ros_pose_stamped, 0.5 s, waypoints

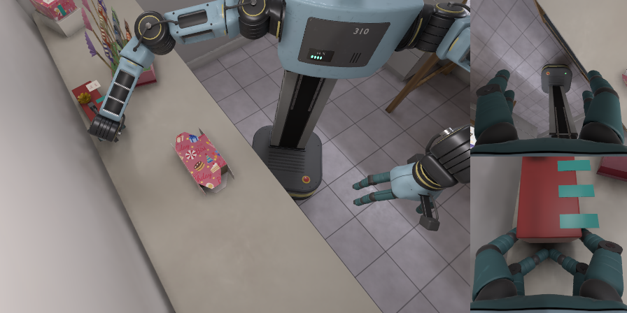R 283 -738 880, -43 -47 -77, -71 70 -3, 73, tips 18 -44 130, 19 45 131, -19 7 125, -19 -7 125. L 509 113 1120, 0 0 -100, 0 -100 0, 112, tips 19 66 131, 19 -66 131, -19 -66 131, -19 66 131. Base. Camera 718 -192 1680, -43 -8 -90, -14 99 -2
right_pose: {position: {x: 0.2826, y: -0.7376, z: 0.8802}, orientation: {x: 0.361, y: -0.869, z: 0.143, w: 0.307}}
right_gripper: {position: 0.0731}
right_thumb: {thumb_x: 0.0185, thumb_y: -0.0440, thumb_z: 0.1305}
right_index: {index_x: 0.0186, index_y: 0.0453, index_z: 0.1312}
right_middle: {middle_x: -0.0186, middle_y: 0.0065, middle_z: 0.1247}
right_ring: {ring_x: -0.0186, ring_y: -0.0071, ring_z: 0.1247}
left_pose: {position: {x: 0.5094, y: 0.1132, z: 1.1197}, orientation: {x: -1.000, y: 0.000, z: 0.001, w: 0.001}}
left_gripper: {position: 0.1117}
left_thumb: {thumb_x: 0.0186, thumb_y: 0.0661, thumb_z: 0.1310}
left_index: {index_x: 0.0186, index_y: -0.0661, index_z: 0.1310}
left_middle: {middle_x: -0.0186, middle_y: -0.0661, middle_z: 0.1310}
left_ring: {ring_x: -0.0186, ring_y: 0.0661, ring_z: 0.1310}
base: {forward: 0.0000, left: 0.0000, turn_left: 0.000}

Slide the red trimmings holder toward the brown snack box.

right_pose: {position: {x: 0.2897, y: -0.7305, z: 0.8842}, orientation: {x: 0.359, y: -0.869, z: 0.144, w: 0.308}}
right_gripper: {position: 0.0585}
right_thumb: {thumb_x: 0.0186, thumb_y: -0.0144, thumb_z: 0.1263}
right_index: {index_x: 0.0186, index_y: 0.0026, index_z: 0.1211}
right_middle: {middle_x: -0.0186, middle_y: 0.0043, middle_z: 0.1239}
right_ring: {ring_x: -0.0186, ring_y: -0.0054, ring_z: 0.1242}
left_pose: {position: {x: 0.5091, y: 0.1143, z: 1.1196}, orientation: {x: -1.000, y: 0.000, z: 0.001, w: 0.000}}
